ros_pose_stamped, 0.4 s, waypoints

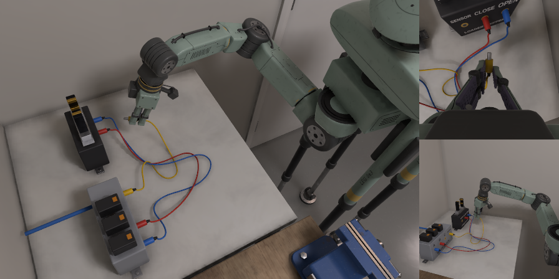R 740 -226 112, 29 -12 -95, -21 -98 5, 13. Base. Camera 804 406 877, -25 -52 -81, -93 35 7
pose: {position: {x: 0.7404, y: -0.2265, z: 0.1119}, orientation: {x: 0.982, y: -0.099, z: 0.154, w: 0.043}}
gripper: {position: 0.0135}
base: {forward: 0.0000, left: 0.0000, turn_left: 0.000}

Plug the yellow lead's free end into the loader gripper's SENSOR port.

pose: {position: {x: 0.7799, y: -0.2061, z: 0.0791}, orientation: {x: 0.996, y: 0.060, z: 0.058, w: -0.001}}
gripper: {position: 0.0000}
base: {forward: -0.0001, left: 0.0000, turn_left: 0.000}
